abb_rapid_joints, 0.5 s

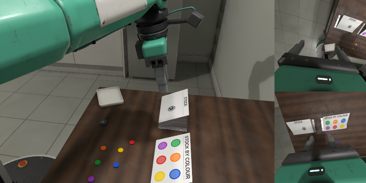R joints 95 21 -92 87 -97 86 -111, 668 -48 194, 22 -2 -98, -4 -100 1, 47. L joints 106 46 -94 90 101 -98 44, 633 283 285, 0 0 -100, 0 -100 0, 110. Torso joints 602. Camera 648 -500 462, -8 83 -55, 100 9 -1
T_ROB_R: MoveAbsJ [95.4,21.1,-92.0,87.3,-97.2,85.7,-111.3], vmax, fine, tool0;
T_ROB_R: g_MoveTo 46.9;
T_ROB_L: MoveAbsJ [106.0,45.9,-93.5,89.7,101.0,-97.9,44.3], vmax, fine, tool0;
T_ROB_L: g_MoveTo 110.0;
Set_torso [602.0];

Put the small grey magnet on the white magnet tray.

T_ROB_R: MoveAbsJ [90.1,10.0,-99.1,85.9,-115.6,77.6,-95.0], vmax, fine, tool0;
T_ROB_R: g_MoveTo 32.0;
